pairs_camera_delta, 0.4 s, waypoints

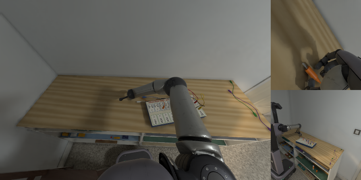R -46 60 805, 0 61 79, -13 -78 61, 13, tips 14 21 90, 14 58 91, 5 37 62, -8 33 55. Base. Head -8 52. Camera 674, 0 -61 -79

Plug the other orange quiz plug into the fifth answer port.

position x=+0 y=+2 z=+3 grip=-6 thumb thumb_x=+1 thumb_y=+4 thumb_z=+0 index index_x=+0 index_y=-4 index_z=+0 middle middle_x=+0 middle_y=+0 middle_z=-1 ring ring_x=+0 ring_y=+0 ring_z=+0 | base forward=+0 left=+0 turn_left=+0.0
